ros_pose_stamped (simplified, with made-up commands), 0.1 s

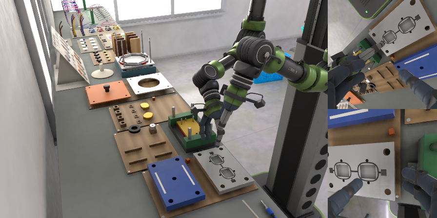R 450 90 86, 15 28 -95, 6 -96 -27, 62, tips 0 -40 145, 12 39 147, -12 39 147. L 464 180 237, 1 -39 -92, 68 67 -28, 52, tips 0 34 145, 12 -35 146, -12 -35 146. Base. Camera 884 830 737, -28 -81 -52, -94 34 -3
right_pose: {position: {x: 0.4501, y: 0.0904, z: 0.0858}, orientation: {x: -0.987, y: -0.017, z: -0.080, w: 0.138}}
right_gripper: {position: 0.0619}
right_thumb: {thumb_x: 0.0000, thumb_y: -0.0403, thumb_z: 0.1451}
right_index: {index_x: 0.0115, index_y: 0.0388, index_z: 0.1466}
right_middle: {middle_x: -0.0115, middle_y: 0.0388, middle_z: 0.1466}
left_pose: {position: {x: 0.4642, y: 0.1797, z: 0.2370}, orientation: {x: 0.360, y: 0.911, z: -0.183, w: 0.079}}
left_gripper: {position: 0.0525}
left_thumb: {thumb_x: 0.0000, thumb_y: 0.0344, thumb_z: 0.1448}
left_index: {index_x: 0.0115, index_y: -0.0352, index_z: 0.1463}
left_middle: {middle_x: -0.0115, middle_y: -0.0352, middle_z: 0.1463}
base: {forward: 0.0000, left: 0.0000, turn_left: 0.000}

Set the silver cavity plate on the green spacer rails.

right_pose: {position: {x: 0.4492, y: 0.1025, z: 0.0748}, orientation: {x: -0.980, y: -0.020, z: -0.097, w: 0.173}}
right_gripper: {position: 0.0625}
right_thumb: {thumb_x: 0.0000, thumb_y: -0.0405, thumb_z: 0.1452}
right_index: {index_x: 0.0115, index_y: 0.0391, index_z: 0.1466}
right_middle: {middle_x: -0.0115, middle_y: 0.0392, middle_z: 0.1467}
left_pose: {position: {x: 0.4631, y: 0.1871, z: 0.2230}, orientation: {x: 0.195, y: 0.938, z: -0.270, w: 0.098}}
left_gripper: {position: 0.0619}
left_thumb: {thumb_x: 0.0000, thumb_y: 0.0401, thumb_z: 0.1453}
left_index: {index_x: 0.0115, index_y: -0.0390, index_z: 0.1465}
left_middle: {middle_x: -0.0115, middle_y: -0.0390, middle_z: 0.1465}
base: {forward: -0.0002, left: -0.0001, turn_left: 0.000}
